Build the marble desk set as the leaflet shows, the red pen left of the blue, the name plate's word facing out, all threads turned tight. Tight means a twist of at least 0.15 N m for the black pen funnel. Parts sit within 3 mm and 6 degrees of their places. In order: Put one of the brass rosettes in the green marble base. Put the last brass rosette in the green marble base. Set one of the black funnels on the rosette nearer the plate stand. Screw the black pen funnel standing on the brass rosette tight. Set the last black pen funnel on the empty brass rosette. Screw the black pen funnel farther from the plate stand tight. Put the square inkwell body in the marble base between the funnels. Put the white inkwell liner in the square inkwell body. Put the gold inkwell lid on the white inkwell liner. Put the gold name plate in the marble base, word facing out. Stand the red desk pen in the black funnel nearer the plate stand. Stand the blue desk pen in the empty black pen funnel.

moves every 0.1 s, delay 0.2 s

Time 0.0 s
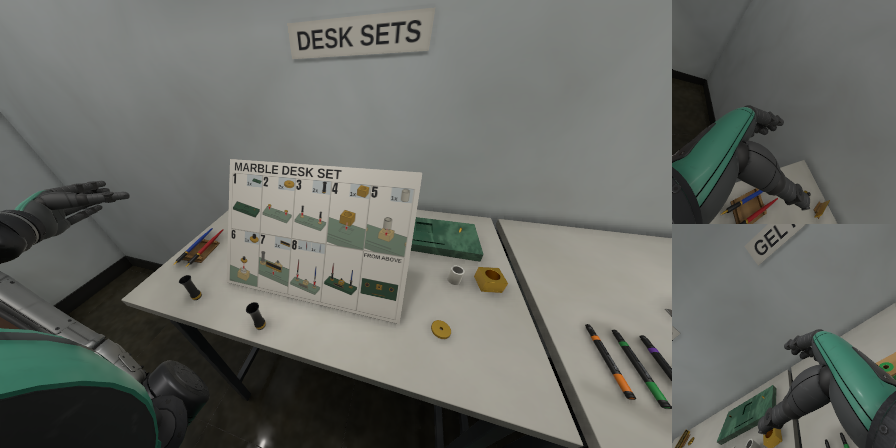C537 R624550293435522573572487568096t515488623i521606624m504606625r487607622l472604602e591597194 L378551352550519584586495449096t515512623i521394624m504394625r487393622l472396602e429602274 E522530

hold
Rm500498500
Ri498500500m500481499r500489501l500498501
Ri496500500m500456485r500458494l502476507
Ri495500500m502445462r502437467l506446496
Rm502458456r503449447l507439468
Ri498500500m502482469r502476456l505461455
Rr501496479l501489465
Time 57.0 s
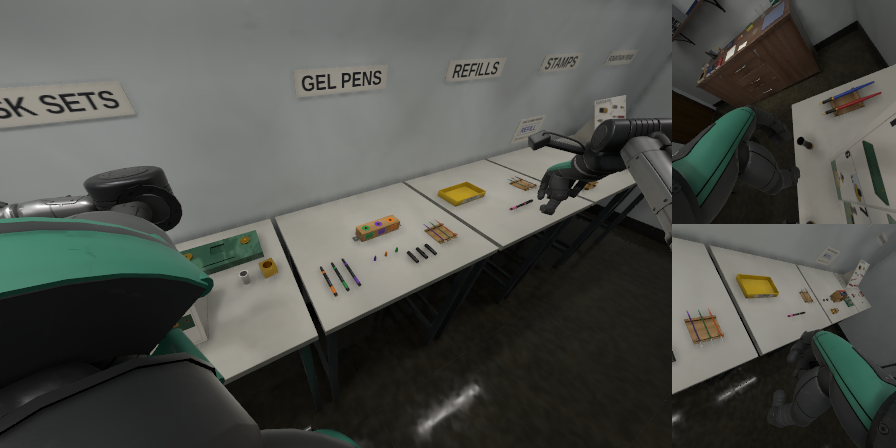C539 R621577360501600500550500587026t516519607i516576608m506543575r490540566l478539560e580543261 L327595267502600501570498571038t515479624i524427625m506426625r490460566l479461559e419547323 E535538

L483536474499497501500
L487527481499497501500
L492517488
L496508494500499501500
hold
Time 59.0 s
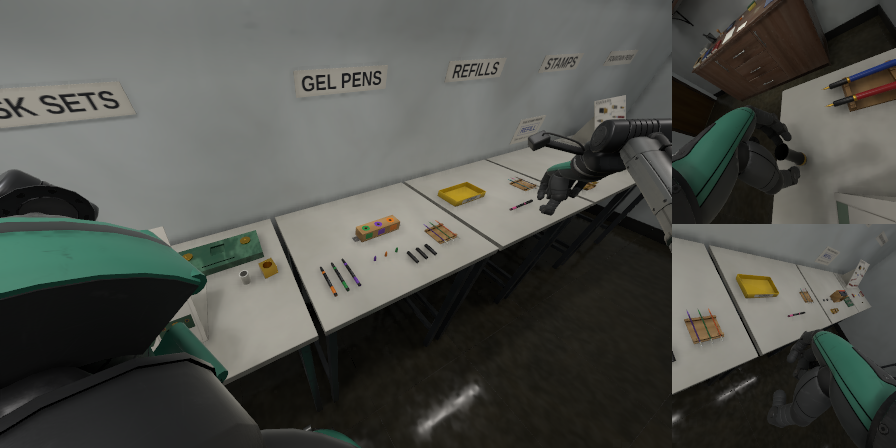C539 R621578360501600500550500587026t516519607i516576608m506543575r490540566l478539560e580543261 L318631253499600500564500577037t515479624i524428625m506427625r490460566l479461559e399543307 E535538

Lt500497500i500504500m500505500
Lt500497500i500504500m500505500
Lt500497500i500504500m500505500
Lt499496500i500504500m500505500
Li500504500m500505500
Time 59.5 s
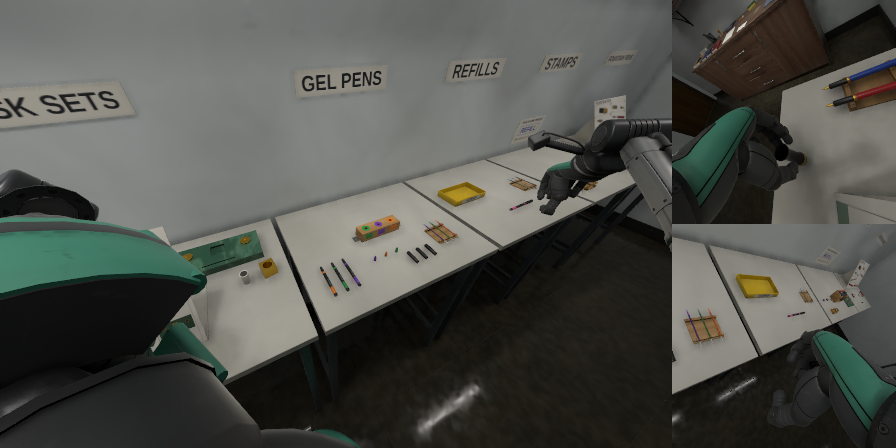C539 R621577360501600500550500587026t516519607i516576608m506543575r490540566l478539560e580543261 L318632253499600500564500577023t515473624i524434625m506435625r490460566l479461559e399543308 E535538

Lt500496500i500504500m500505500
Lt500501500i500504500m500501499
Li500504500m500500499
Li500505500
Li500505500
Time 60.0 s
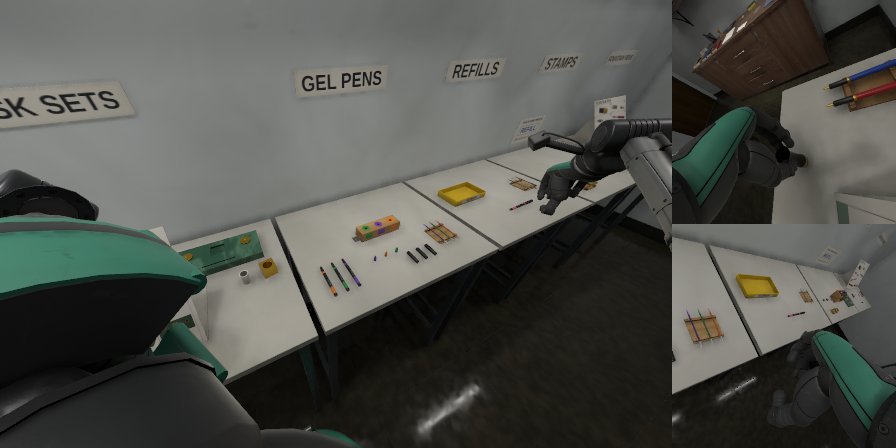C539 R621578360501600500550500587026t516519607i516576608m506543575r490540566l478539560e580543261 L318631253499600500564500577015t515470625i524440625m506440626r490460566l479461559e399543308 E535538

Li500505500
Li500505500
Lt500496499i499501499m500502499
Lt501493499i499501499m500503499r500500497l500500498
Lt501494499
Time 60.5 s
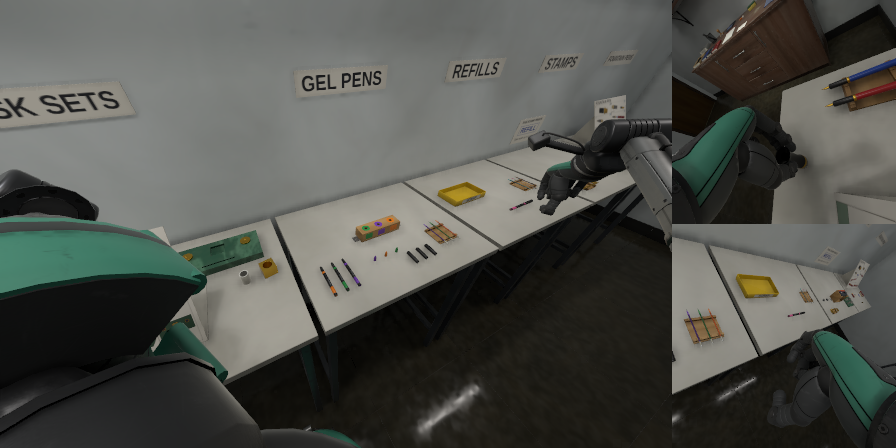C539 R621578360501600500550500587026t516519607i516576608m506543575r490540566l478539560e580543261 L318631253499600500564500577013t515471624i524447626m506440625r490460566l479461559e399543308 E535538

Lt500496499r500500497l500500497
Li500502499r500499497
Lt500496499l500499498
Lr500499498
L500498500r500499498l500499499
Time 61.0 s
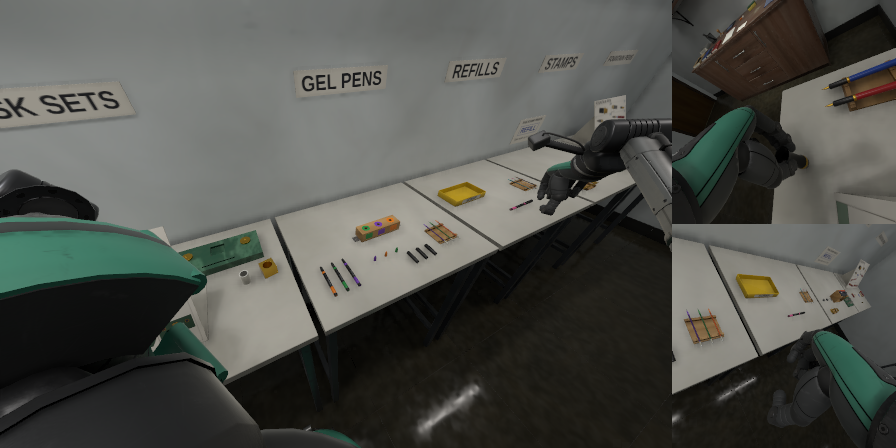C539 R621578360501600500550500587026t516519607i516576608m506543575r490540566l478539560e580543261 L318632253499600500564500577011t515469624i524446625m506441625r490460563l479461556e399543308 E535538

L500488500m500503499
L501477500499500499500
L504469503499502499500
L507464509500505500500
L513458517501509500500
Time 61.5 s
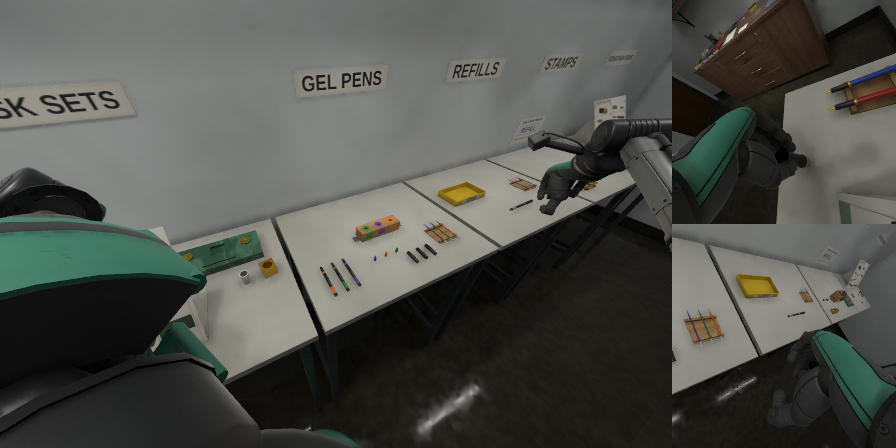C539 R621577360501600500550500587026t516519607i516576608m506543575r490540566l478539560e580543261 L318627253500600500564500577011t515469624i524447625m506441625r490458560l478459555e401543310 E535538

L518454524501512499500t500495499r500500499l501500499
L520452528501514498500t500494499i499502500m500504499
L521452528501514498500r500499498l500500498
L521452527501514498500i499503499
L521452527501515498500t500493499l500499499
